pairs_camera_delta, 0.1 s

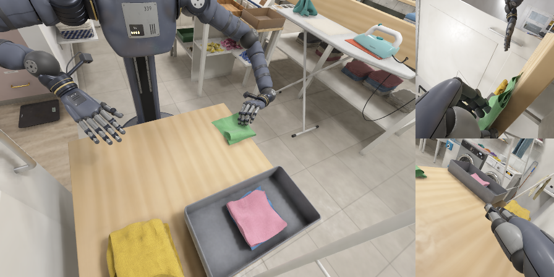R -321 -38 608, 16 62 77, 75 43 -50, 30, tips 55 104 74, 27 144 97, 5 153 102, -18 145 97, -40 123 85. L 150 -67 822, -41 91 -9, 48 29 83, 23, tips 15 -23 125, 21 -60 126, 4 -62 126, -13 -64 121, -28 -63 109. Base. Camera 1389, 12 -62 -77

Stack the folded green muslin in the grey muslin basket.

R: grip=-1 thumb thumb_x=+0 thumb_y=+0 thumb_z=+0 index index_x=+0 index_y=-1 index_z=+0 middle middle_x=+0 middle_y=+0 middle_z=+0 | L: position x=+2 y=-1 z=-1 rotation rx=+0.0 ry=+0.0 rz=+0.0 grip=-5 thumb thumb_x=+0 thumb_y=+0 thumb_z=+0 index index_x=+0 index_y=+6 index_z=+0 middle middle_x=+0 middle_y=+6 middle_z=+0 ring ring_x=+0 ring_y=+5 ring_z=+0 little little_x=+0 little_y=+5 little_z=+0
